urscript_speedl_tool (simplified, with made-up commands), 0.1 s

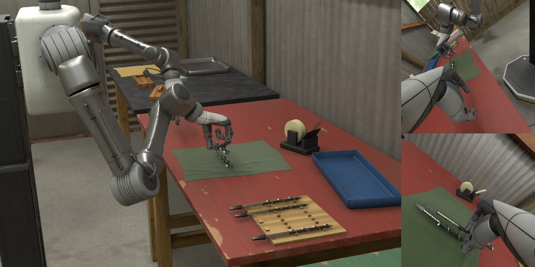R 42 614 1756, 18 98 4, 94 -19 28, 3, tips 17 36 122, 19 61 123, 7 49 68, -11 47 60. L -121 602 2064, 0 100 0, -36 0 93, 26, tips 14 -22 134, 17 -80 135, 7 -47 80, -10 -43 72. Base. Camera 680, -1 31 95, 100 4 0

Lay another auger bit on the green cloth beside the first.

right: speedl(in_tool([0.153, -0.035, 0.070, -0.02, -0.05, 0.50]), a=5)
right: rq_move(255)
right: set_thumb([0.000, 0.000, 0.000])
right: set_index([0.000, 0.000, 0.000])
right: set_middle([0.000, 0.000, 0.000])
right: set_ring([0.000, 0.000, 0.000])
left: speedl(in_tool([0.000, 0.000, 0.000, 0.00, 0.00, 0.00]), a=5)
left: rq_move(191)
left: set_thumb([0.000, 0.000, 0.000])
left: set_index([0.000, 0.000, 0.000])
left: set_middle([0.000, 0.000, 0.000])
left: set_ring([0.000, 0.000, 0.000])
set_base([0.000, 0.000, 0.00])
